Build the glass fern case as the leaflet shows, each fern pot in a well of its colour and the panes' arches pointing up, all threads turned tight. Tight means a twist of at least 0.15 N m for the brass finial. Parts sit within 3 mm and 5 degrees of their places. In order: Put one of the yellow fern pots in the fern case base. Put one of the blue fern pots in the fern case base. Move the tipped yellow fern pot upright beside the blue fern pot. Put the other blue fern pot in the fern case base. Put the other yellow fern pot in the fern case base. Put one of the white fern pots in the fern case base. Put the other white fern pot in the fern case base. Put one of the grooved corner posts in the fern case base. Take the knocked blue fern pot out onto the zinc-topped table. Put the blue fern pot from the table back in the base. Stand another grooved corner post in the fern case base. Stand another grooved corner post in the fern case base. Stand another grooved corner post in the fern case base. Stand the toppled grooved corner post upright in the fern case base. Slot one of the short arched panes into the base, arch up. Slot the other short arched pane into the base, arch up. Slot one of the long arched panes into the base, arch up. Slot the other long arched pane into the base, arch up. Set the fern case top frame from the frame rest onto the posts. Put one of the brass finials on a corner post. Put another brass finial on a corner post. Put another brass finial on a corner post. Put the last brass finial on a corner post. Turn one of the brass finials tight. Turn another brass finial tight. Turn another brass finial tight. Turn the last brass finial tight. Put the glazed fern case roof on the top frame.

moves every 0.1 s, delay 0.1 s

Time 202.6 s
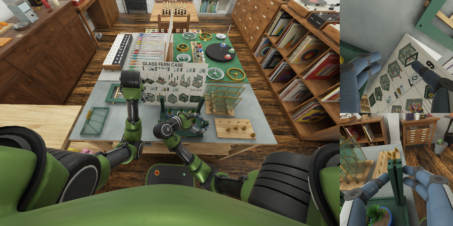C559 R543637313594534497497500400022t500480645i512519647m488519646e549656246 L457640365513598512462494592055t500536645i512464647m488464646e448649283

Rm500503500
R500499499m500502500
hold
Rt500499500
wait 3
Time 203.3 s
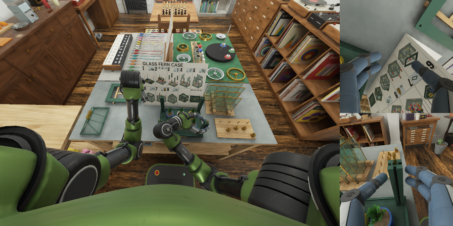C559 R543637313594534497497500400032t500475645i512524647m488523646e549656246 L457640365513598512462494592055t500536645i512464647m488464646e448649283

R500496499e501496500 L500496499e500496500
R500490499e501490500 L500490499e500490500
R500482499e501482500 L500481499e500482500
R500474499e500476500 L500473499e500476502
R501467499e498473501 L501467499e501471505
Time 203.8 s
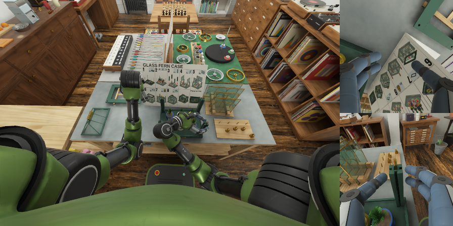C559 R543637313594534497497500400032t500475645i512524647m488523646e549657246 L457639365513598512462494592055t500536645i512464647m488464646e448650283

R501466499e498472502 L501466499e501471505
R501469499e499473501 L501468499e501472503
R500472499e500473500 L500471499e500473501
R500473499e500473500 L500473499e500473500
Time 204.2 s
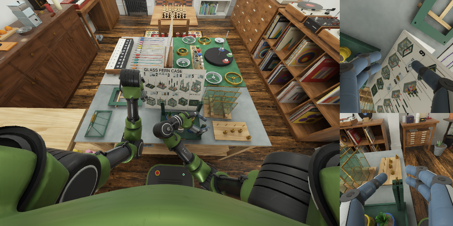C559 R543635313594534497497500400032t500475645i512524647m488523646e548657246 L457638365513598512462494592055t500536645i512464647m488464646e448649285

R500473499e500473500 L500473499e500473500
R500474499e501473499 L500474499e500473499
R500472499e500473500 L500472499e500472500
R500472499e501472500 L500472499e500472500
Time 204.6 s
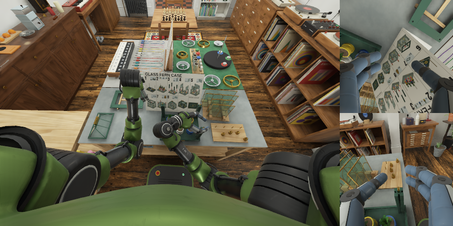C559 R543636313594534497497500400032t500475645i512524647m488523646e548656247 L457638365513598512462494592055t500536645i512464647m488464646e448648285

R500472498e500472500 L501472498e500472500
R500474498e501473499 L501473498e500473499
R500478499e502473498 L501478498e500475496
R501485499e502479498 L500484499e499481496
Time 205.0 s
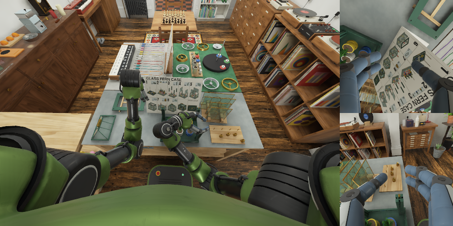C559 R543636313594534497497500400032t500475645i512524647m488523646e548657246 L457638364513598512462494592055t500536645i512464647m488464646e448649284

R501492499
hold
hold
hold
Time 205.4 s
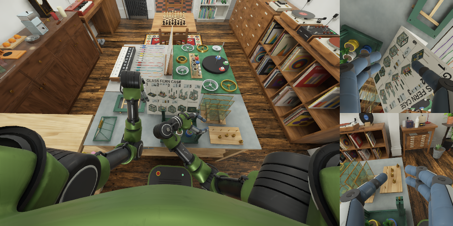C559 R543638313594534497497500400032t500475645i512524647m488523646e549656246 L457640365513598512462494592055t500536645i512464647m488464646e448649283

R508502505500500503500t500505500i500495500m500496500
R516505511500500506500
R528510520501501510500i500495500m500496500
R537514527501501513500t500505500i500495500m500496500
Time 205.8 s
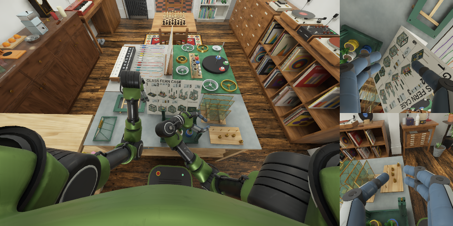C559 R546639315593538497497500400024t500479645i512520647m488521646e549656246 L457640365513598512462494592055t500536645i512464647m488464646e448649283

R545517533502502516500t500505500i500495500m500496500
R549519536502502518500m500496500
R551519538502502518500t500504499i500496499
R552520539502501518500t500501500i500499500
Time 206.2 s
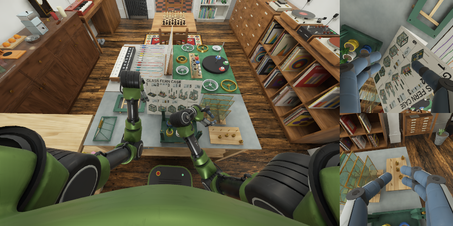C559 R560645326584554495494500400015t500484645i512515647m488516646e551656246 L457640365513598512462494592055t500536645i512464647m488464646e448649283

R552520539502501519500
R552520539502501519500
R552520538502501519500t500499500
R552520538503501518500
